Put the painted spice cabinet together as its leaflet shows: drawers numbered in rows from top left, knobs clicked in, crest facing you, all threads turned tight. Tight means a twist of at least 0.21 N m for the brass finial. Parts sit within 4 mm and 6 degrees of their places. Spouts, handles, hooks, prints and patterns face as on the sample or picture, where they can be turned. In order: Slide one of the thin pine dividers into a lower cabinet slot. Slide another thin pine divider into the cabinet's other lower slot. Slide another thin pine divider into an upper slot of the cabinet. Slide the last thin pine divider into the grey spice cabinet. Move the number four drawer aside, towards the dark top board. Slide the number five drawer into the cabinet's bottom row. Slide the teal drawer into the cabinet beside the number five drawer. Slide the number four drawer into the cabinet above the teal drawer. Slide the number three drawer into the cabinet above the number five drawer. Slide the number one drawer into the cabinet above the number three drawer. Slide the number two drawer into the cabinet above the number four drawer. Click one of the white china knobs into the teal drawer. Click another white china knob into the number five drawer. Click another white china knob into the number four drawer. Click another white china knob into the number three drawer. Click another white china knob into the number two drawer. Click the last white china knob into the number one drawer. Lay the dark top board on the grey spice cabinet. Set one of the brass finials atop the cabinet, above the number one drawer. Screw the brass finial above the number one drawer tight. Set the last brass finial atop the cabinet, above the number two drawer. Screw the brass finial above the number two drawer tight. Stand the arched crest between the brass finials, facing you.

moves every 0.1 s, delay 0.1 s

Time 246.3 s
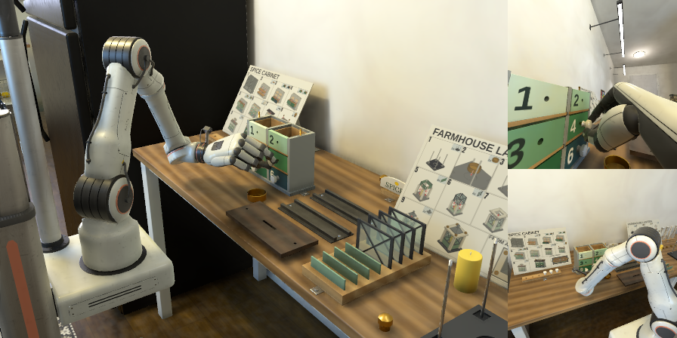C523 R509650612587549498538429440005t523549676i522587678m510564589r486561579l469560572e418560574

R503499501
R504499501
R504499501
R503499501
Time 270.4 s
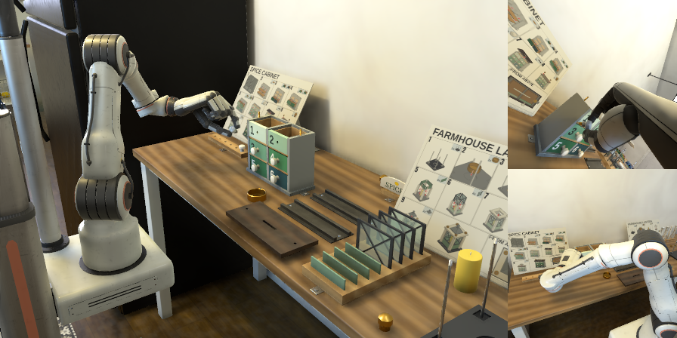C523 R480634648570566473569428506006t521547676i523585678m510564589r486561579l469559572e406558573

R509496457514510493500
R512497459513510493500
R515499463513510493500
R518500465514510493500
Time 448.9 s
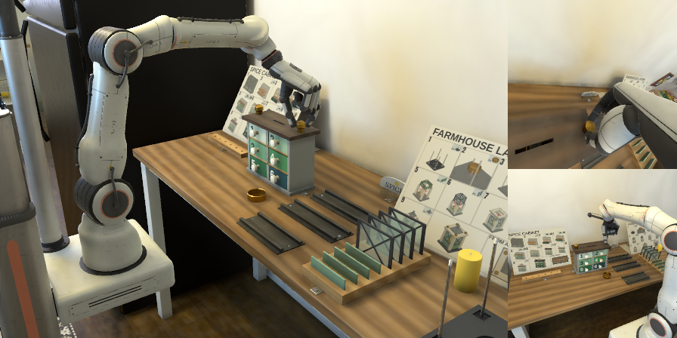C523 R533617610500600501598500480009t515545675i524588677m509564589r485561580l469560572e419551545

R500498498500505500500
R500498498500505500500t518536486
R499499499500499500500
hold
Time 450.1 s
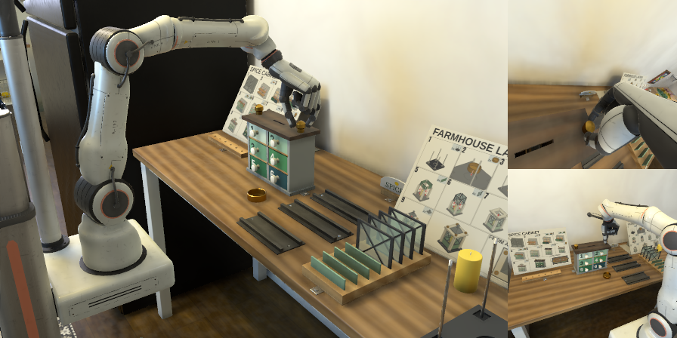C523 R533617610500600500597500477013t516543676i524590678m509564589r485561580l469560572e419551546

Rt501498500i501502500
Rt503493500i499506500m500499506r500497504l501497503
Rt504495500i498506500m500499508r501495505l500498504
R500499499i498503500m500500508r500498508l501497508
Ri498500500m499500508r500499506l501500505
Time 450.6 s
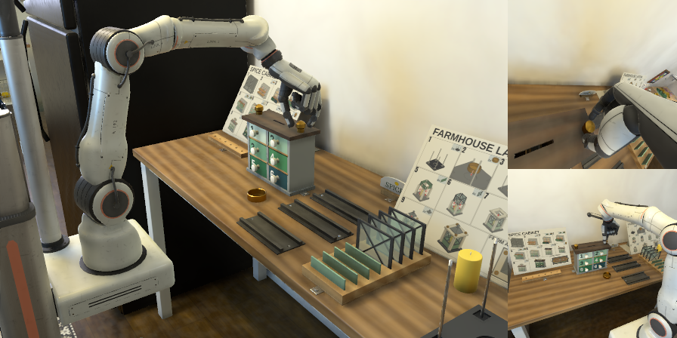C523 R533617610500600500597500477021t519537676i523596678m509563594r486558583l469557575e420551546

Rt502500500m500500503r500499505l501500503
Rm500500503r500500503l500500502
Rt501500501m500500503r500500503l500500502
Rr500500503l500500502
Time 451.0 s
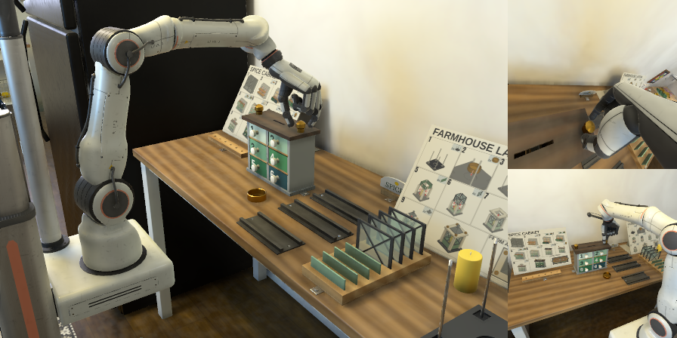C523 R533617610500600500597500477022t521537676i522596678m509563601r486556590l469557581e420551546

Rm500500503r500500503l501500502
Rm500500502r500501502
Rl501499502
R499500499
hold
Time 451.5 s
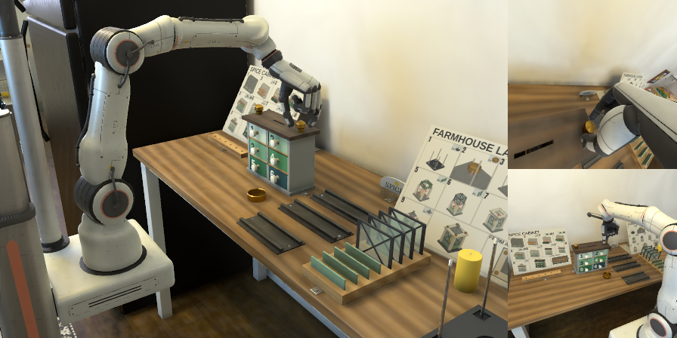C523 R533617610500600500597500477021t521537677i522596678m509562605r486557594l470556584e420551546

hold
hold
R499489499
R499479499
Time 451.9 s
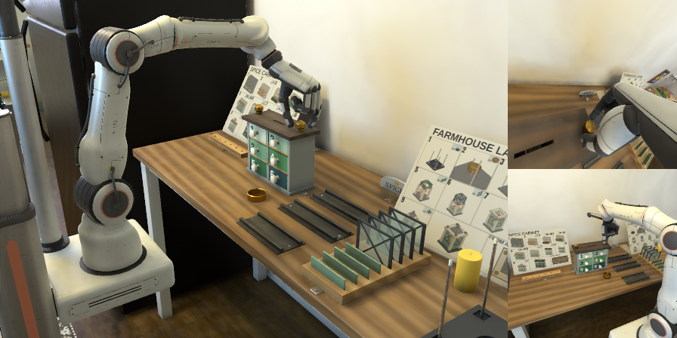C523 R533617610500600500597500477021t521537677i522596678m509562605r486557594l470556585e420551546

R500475499
R500479499
R499487499
R499495499
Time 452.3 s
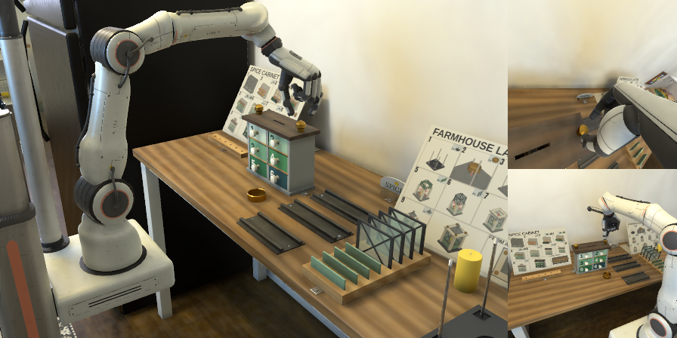C523 R533607610500600500597500477021t521537677i522596678m509562605r486557594l470556585e420551546

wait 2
Ri500500501
Rt500495501i500508502m499500506
Rt500479503i502524503m498502528
Rt500465502i506538501m498530559
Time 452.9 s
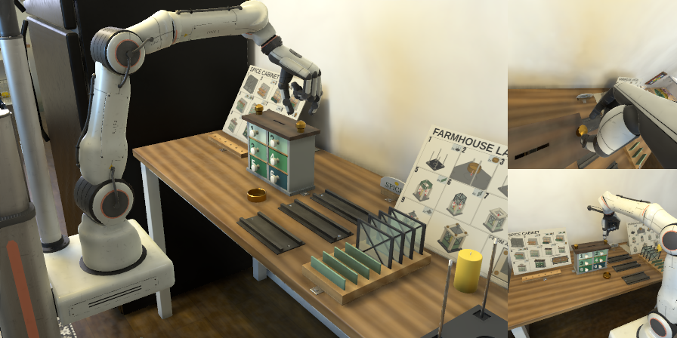C523 R533607610500600500597500477023t521536677i522599679m509562606r486557594l470556585e420551546

Rt500457497i506536498m498576563
Rt500468495i505522496m501573539
Ri507513497m502551511
Rm502522500
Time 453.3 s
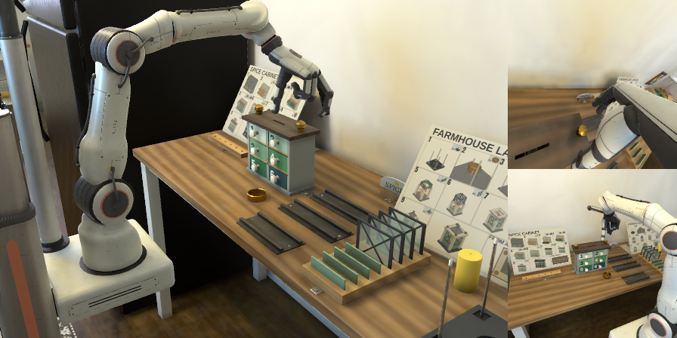C523 R533607610500600500597500477123t521490677i528641679m507627678r486557594l470556585e420551546

hold
hold
hold
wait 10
R521497493500494500500t500511502i500495501m500495500
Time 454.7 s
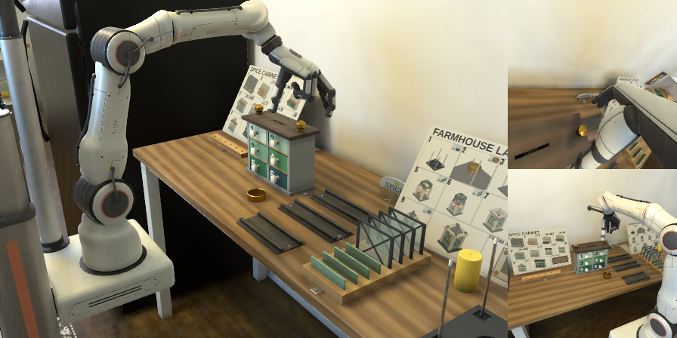C523 R533607610500600500597500477136t521484675i534648677m509649678r486557594l470556585e420551546

R542495487500489500500t500516502i500490501m500490500
R551498483500487500500t500516501i500488500m500488500
R551502484500486499500t500511500i500489500m500488500
R549510485501486499500t500510500i500489500m500488500
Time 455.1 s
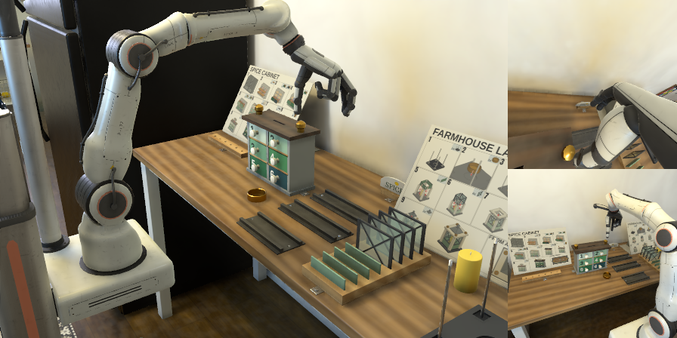C523 R550606605499600499600501493114t521501677i534636678m509638678r486557594l470556585e427553548

R548518487501486499500t500512500i500488500m500488500
R545525488501487498500t500512500i500489500m500488500
R542529489501487498500t500510500i500489500m500488500
R540532489501487498500t500509500i500489500m500488500
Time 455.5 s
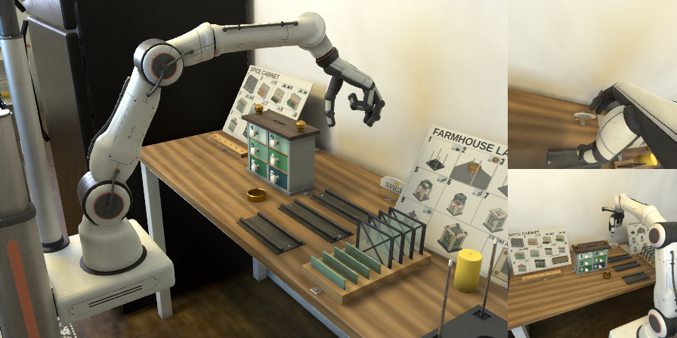C523 R570615600499600499599501514085t521515677i534621678m509622678r486557594l470556585e442559550

R538534490501488498500t500509500i500489500m500488500
R537535491501488498500t500508500i500488500m500488500
R538536491501488499500t500509500i500488500m500488500
R538537491501488499500t500509500i500487500m500488500
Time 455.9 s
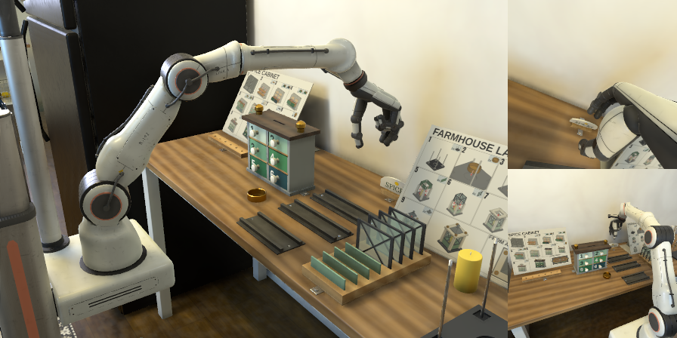C523 R586630597499600500594501533059t521526677i534606678m509606678r486557594l470556585e456568550

R537536491501488499500t500510500i500487500m500488500
R533532492501489498500t500511500i500494500m500495500
R531529493501490498500t500509500i500495500m500494500
R524522495501492499500t500505500
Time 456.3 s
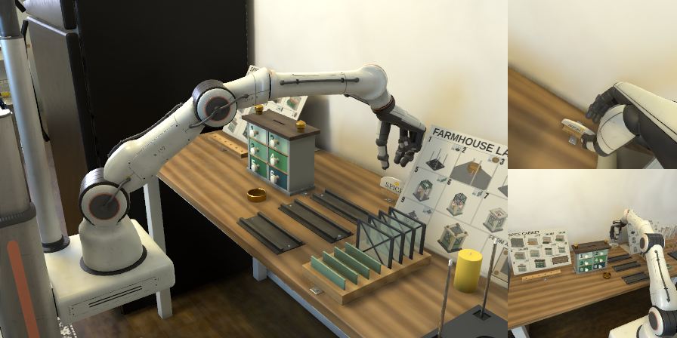C523 R602645593499600500587501549034t521538677i534593678m509594678r486557594l470556585e473584550

R512512497t500502499i500497499m500498499
R502501499500499499500t500501500i500499500m500499500
R499497500t500501500
hold
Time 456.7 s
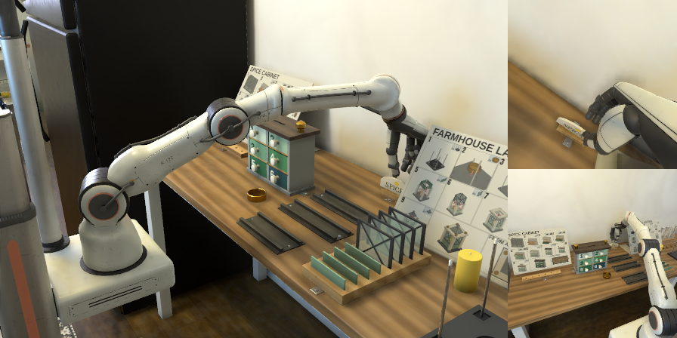C523 R606649592500600500584501554027t522542677i534590678m509591678r486557594l470556585e481596549

hold
hold
hold
R498498500
hold
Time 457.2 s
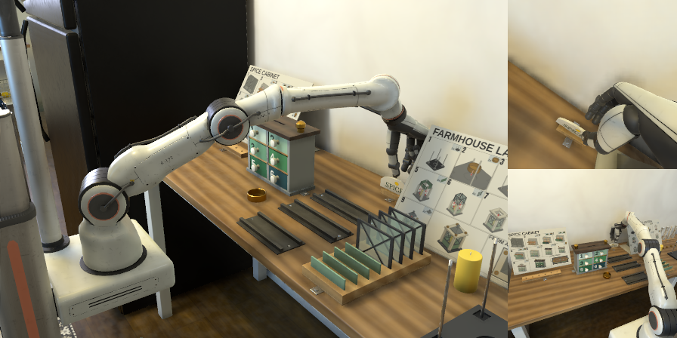C523 R607650592500600500584500554027t522543677i534590678m508590678r486557594l470556585e481596549

hold
hold
R497508500
R495516500
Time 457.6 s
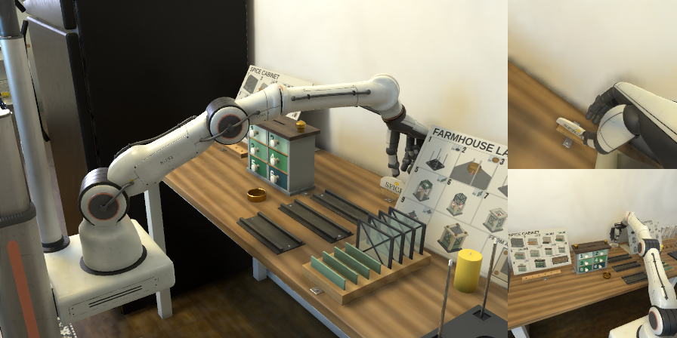C523 R606650592500600500584500554027t522543677i534590678m508590678r486557594l470556585e480595549

R495518501
R496514502
R496512503
R497511503
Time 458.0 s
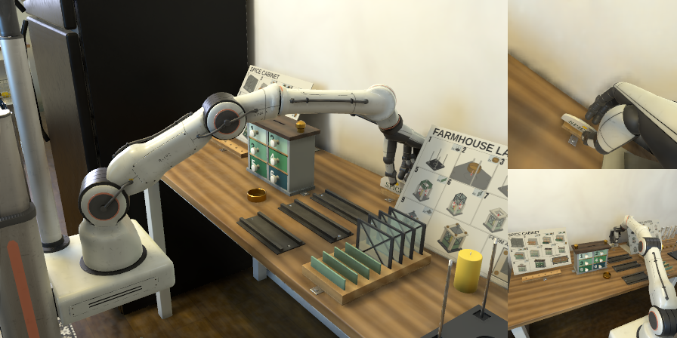C523 R605657593500600500584500554027t522543677i534590678m508590678r486557594l470556585e479592549

R498506501
hold
hold
R499499500
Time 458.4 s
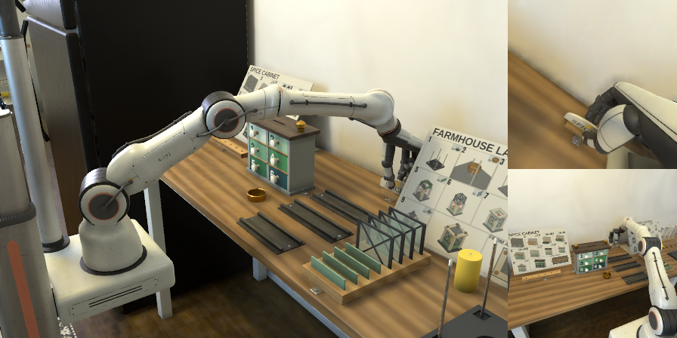C523 R604660594500600500584500554027t522543677i534590678m508590678r486557594l470556585e478592550

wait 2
Rt500506500i500494500m500494500
hold
Rt500506500i500493500m500494500
Rt500505500i500493500m500494500
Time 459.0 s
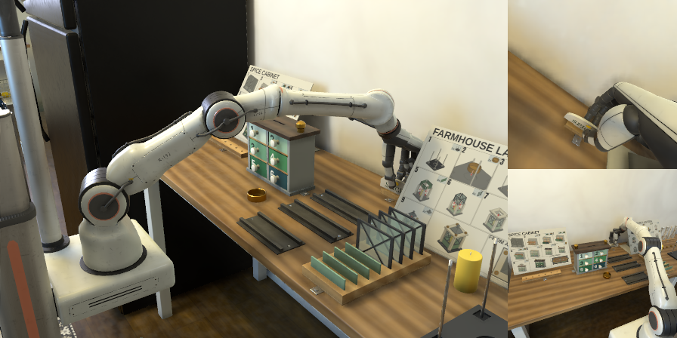C523 R604660594500600500584500554016t522548677i534585679m508585678r486557594l470556585e478592550

Rt500505500i500493500m500494500
Rt500505499i500493499m500494499
Rt499505499i500494499m500494499
Rt499500500i500498500m500495500
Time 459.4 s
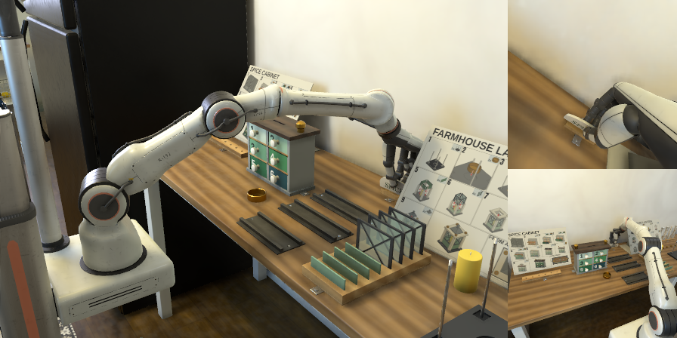C523 R604660594500600500584500554005t522552677i534578679m508579678r486557594l470556585e478592550

Rt501513495i498493497m500495497r500500498l500500499
Rt503528490i497487495m499490494r500500496l500500496
Rt504538483i496483492m499486491r500500496l501501496
Rt504535484i495482492r500500496l501501496
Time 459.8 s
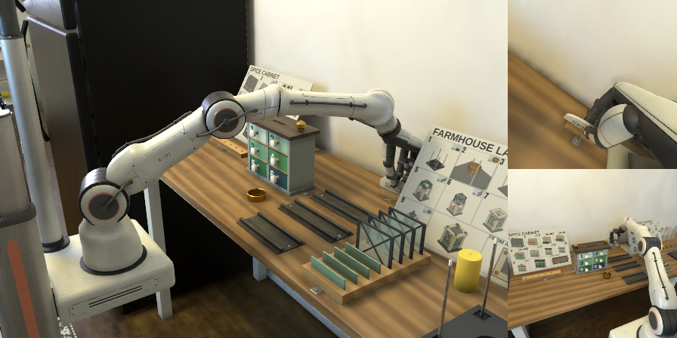C523 R604660594500600500584500554000t522555676i534576678m508576677r486557591l470556582e478592550

Rt504535485i495481492m499484492r500500496l501501496
Rr500500496
Rr500501496l500501497
Rm499484491r500501496l500501497
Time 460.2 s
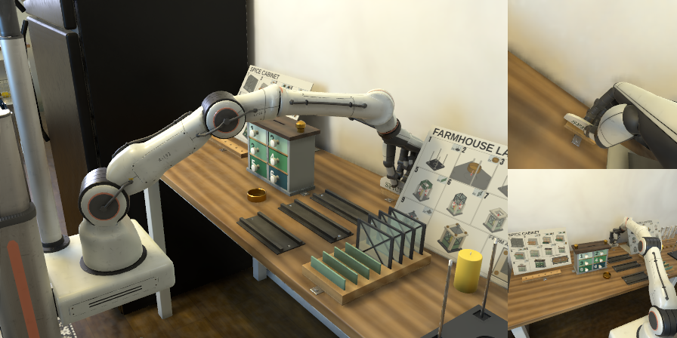C523 R604660594500600500584500554000t522556676i534577678m509577678r486557586l470557577e478592550

hold
R499492499r500501496l500501497
R499481500
R493471504
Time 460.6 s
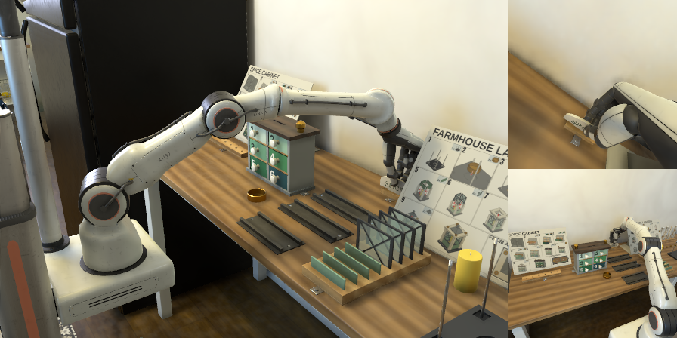C523 R605659594500600500584500554000t522556676i535577678m510577677r486558582l469558574e478592550

R482467511r499502499l500501499
R472467518
R465468523499500500500
R462470524498500501500r500502499
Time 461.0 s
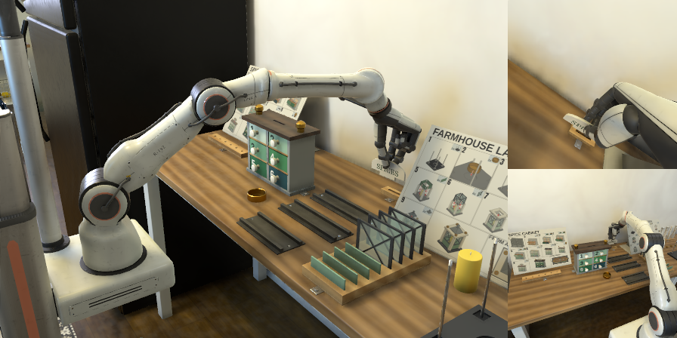C523 R596645599500600500584500554000t522556676i535576678m510577677r486560580l469560572e472584551

R462470525
R463471524498499501500
R462470524
R462470524
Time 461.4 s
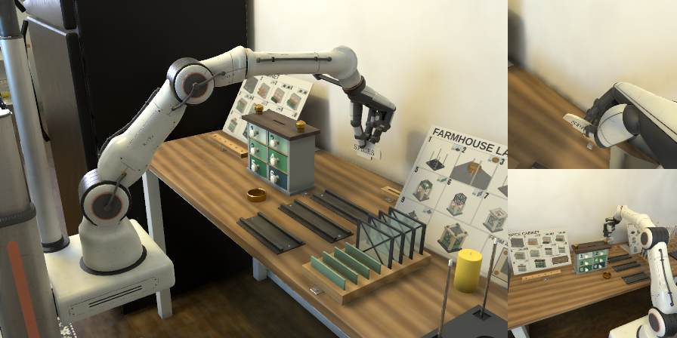C523 R582633609500600498584501554000t522556676i535576678m510577677r486561579l469560572e459571553

R462470524499500501500
R463471524498500501500
R463470525
R462470524
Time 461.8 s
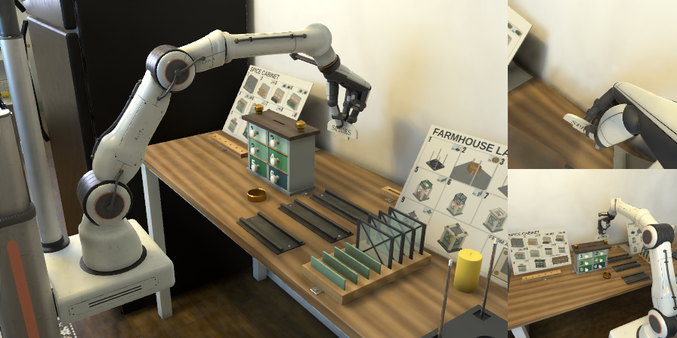C523 R564619621500600496584502554000t522556676i535576678m510577677r486561579l469560572e448563555

R462472523498500501500
R460474521
R457476520499499500500
R453480515499499499500
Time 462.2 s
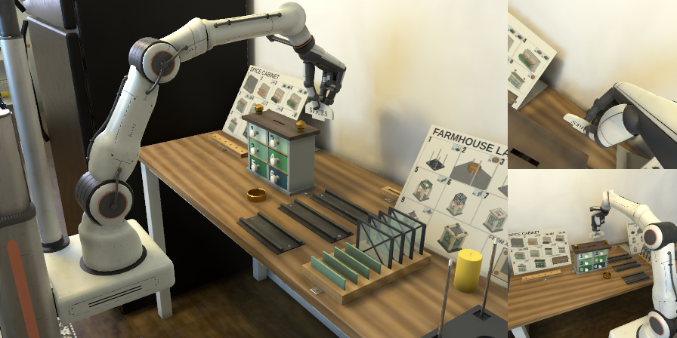C523 R547608631500600494584503554000t522556676i535576678m510577677r486561579l469560572e438559556

R450487509498500498500
R450496503498501498500
R451502499499500498500
R462507497499500498500t505534485m497483491
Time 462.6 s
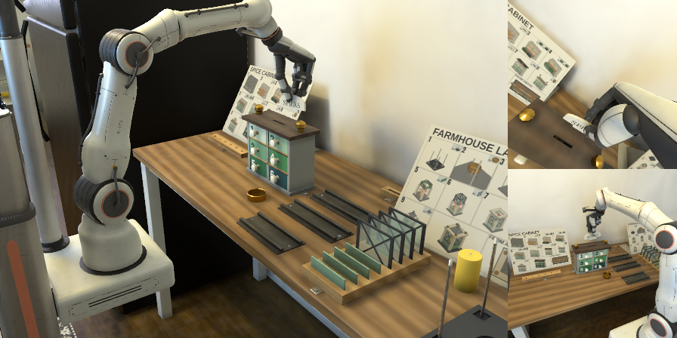C523 R529603635503600492584501554000t522556676i535576678m510577677r486561579l469560572e424553550

R478510497
R491512499
R497511499
R499507499
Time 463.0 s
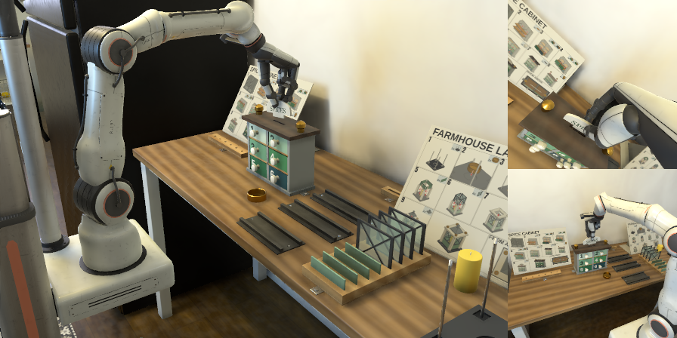C523 R518608634506599491585500553000t522556676i535576678m509576677r486561579l469560572e415550545

R500502499
hold
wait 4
R501499498
hold
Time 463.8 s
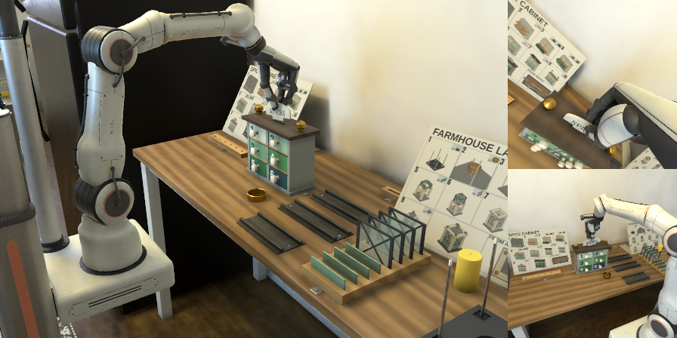C523 R518610634505599491585501553000t522556676i535576678m509576677r486561579l469560572e416550545

hold
Ri494480491
hold
R500500498
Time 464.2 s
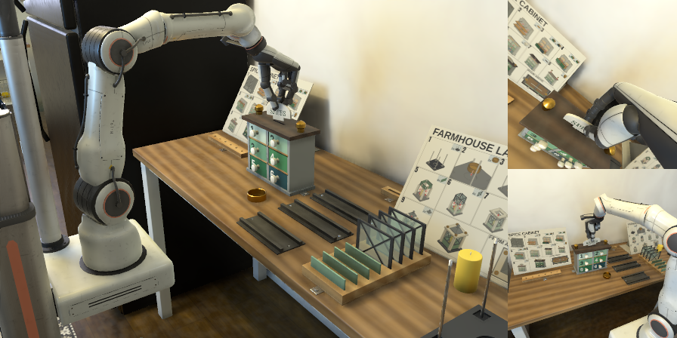C523 R518610634505599491584501553000t522556676i534576678m509576677r486561579l469560572e416550545

R500501499
R501503499501500500500
R502504499
R502504499
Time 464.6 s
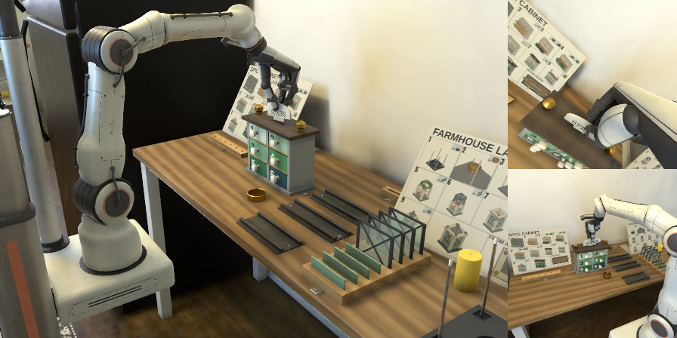C523 R518610634505599491584500554000t522556676i532577678m509576677r486561579l469560572e416550545

R502503500501500500500
R502503499
R501504499
R500504499
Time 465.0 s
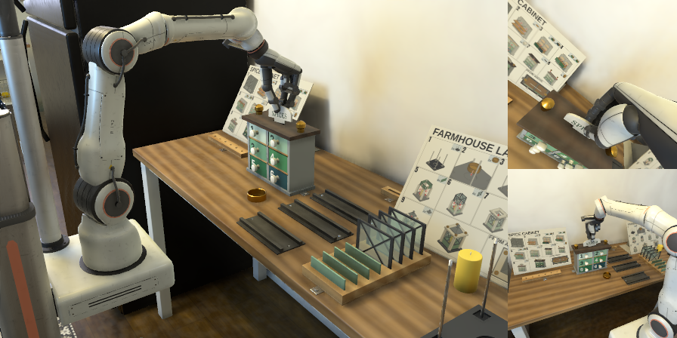C523 R519612634505600492585500553000t522556676i532577678m509576677r486561579l469560572e416550545

R499504499
R499505500
R498505501
R498505502500500501500
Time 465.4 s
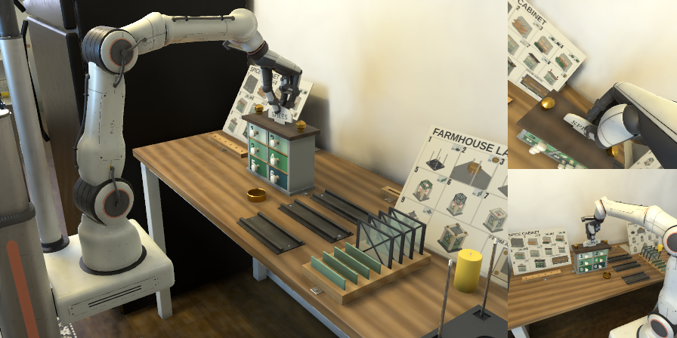C523 R519613634505600493584500554000t522556676i532577678m509576677r486561579l469560572e416550545

R499505500503500503500
R501505498506500504500
R501507496507500505500
R502508495507501504500
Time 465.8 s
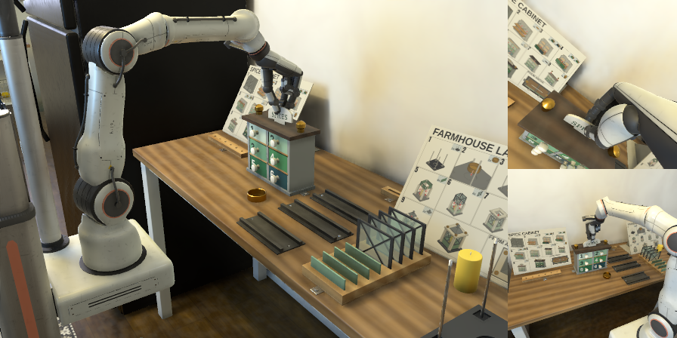C523 R519613634503600496584500554000t521556676i532577678m509576677r486561579l469560572e416550545

R501508496504501503500
Rt505533486m499484492
hold
hold
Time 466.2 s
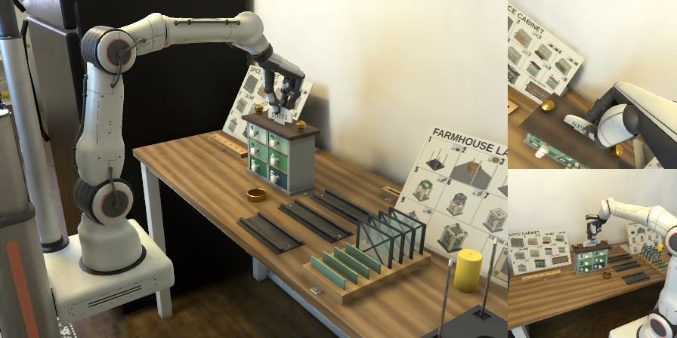C523 R519613634499600502584499554000t522556676i532577678m510576677r486561579l469560572e416550543

R500505499
R500502499
hold
R500502498
hold
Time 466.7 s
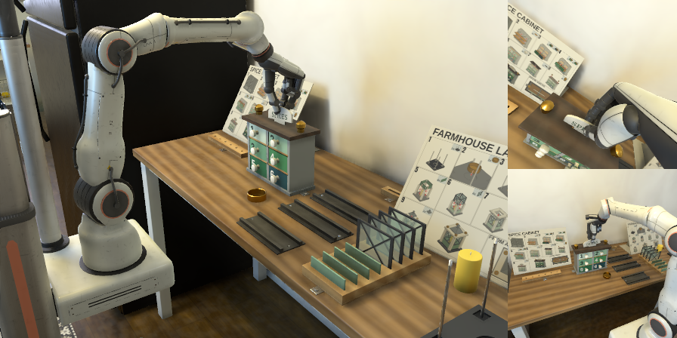C523 R520613634499600502584500554000t523556676i532577678m510576677r486561579l469560572e416550543

hold
R498500499502500496500
R496499500502501492500
R496500500502501494500
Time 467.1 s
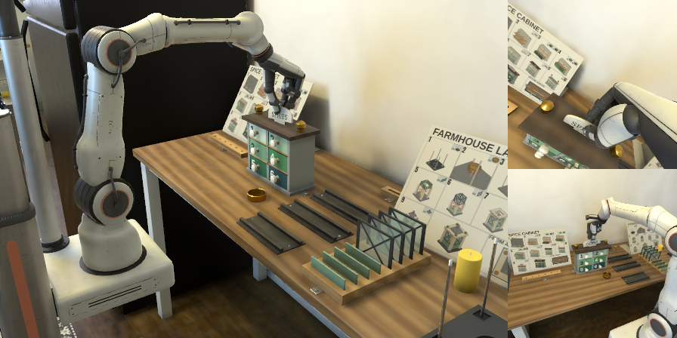C523 R520613634501600503584498554000t522556676i532577678m510576677r486561579l469560572e415550543

R498502500
R500503500
R500504501
R498504502
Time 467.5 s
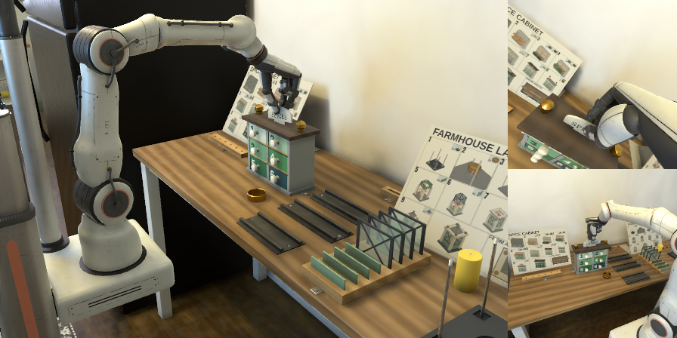C523 R519613634506600504585492553000t522556676i532576678m510576677r486561579l469560572e412549541

R497504503
R499505501503500502500
R500506499507500505500
R501507497508500505500
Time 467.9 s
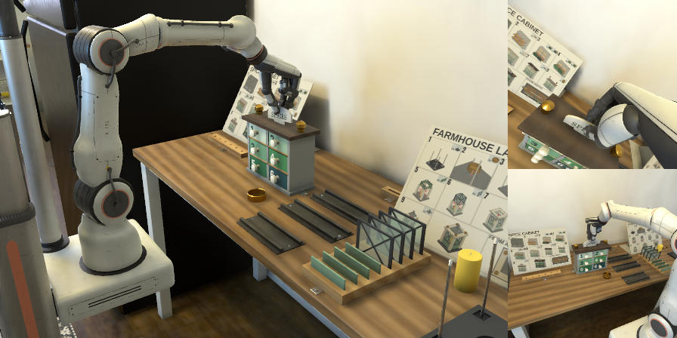C523 R519613634506600506585492553000t522556676i532576678m510576677r486561579l469560572e412549540

R502508497506500504500
R502508497504500503500
hold
hold
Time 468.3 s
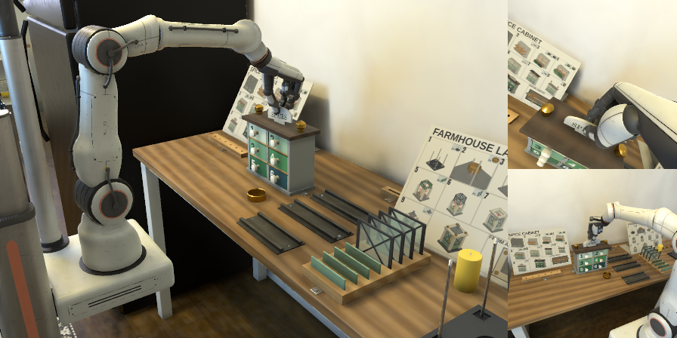C523 R519613634501599514585492553000t522556676i532577678m510576677r486561579l469560572e412549539

R500504499t503533486i497480492m497483491
R500501499
hold
hold
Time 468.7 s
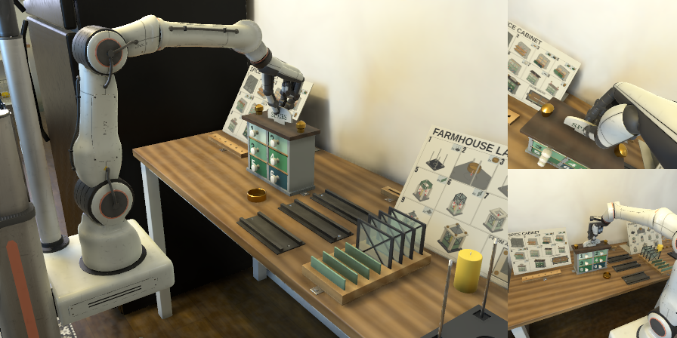C523 R519613634500599515585492552000t522555676i533576679m509576677r486561579l469560572e412549539

R501500499502500499500
R501500499503499499500
R500501499i496481492m498484492
R500502499
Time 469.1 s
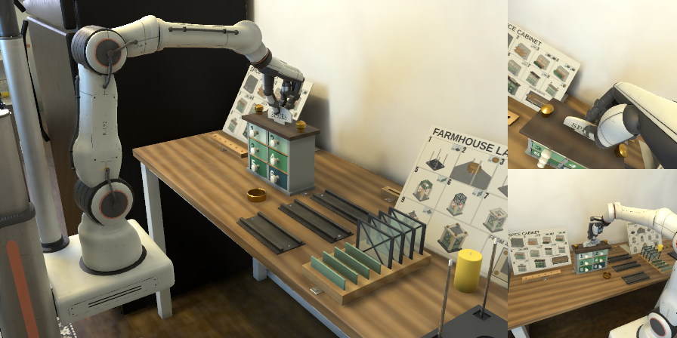C523 R519613634501599516584491553000t522555676i533576679m509576677r486561579l469560572e411549539

R500503500
R500504500m500485493
R499505502501500500500
R498505503
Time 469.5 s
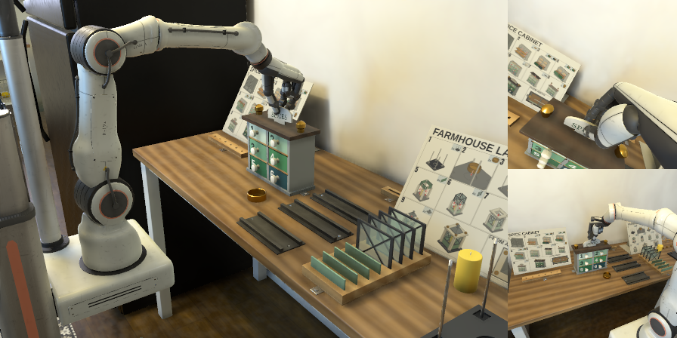C523 R519613634501599517584490553000t522555676i533576679m507576677r486561579l469560572e411549539

R499506501504500502500
R501507499507500505500
R502508497507500505500
R502509497506500504500
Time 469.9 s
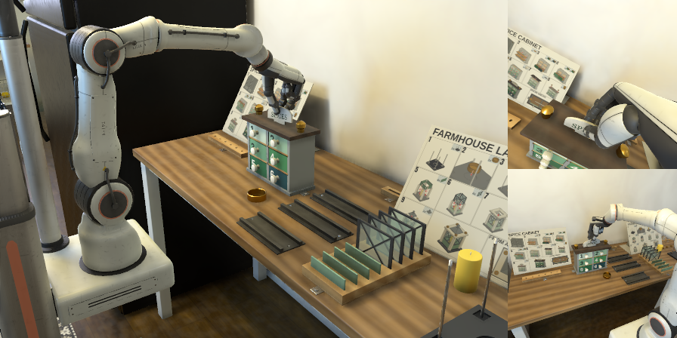C523 R519613634499598522585489552000t522556676i533576679m508576678r486561579l469560572e411549538

R501509497504500503500
R501508498
Rt502532486m500485492
hold
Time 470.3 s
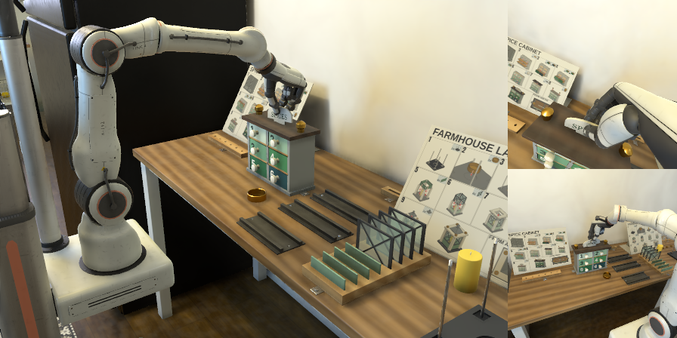C523 R519614634495596527585489552000t523556676i534577679m508576678r486561579l469560572e411549538

hold
R501505499m498484491
R500502500
hold
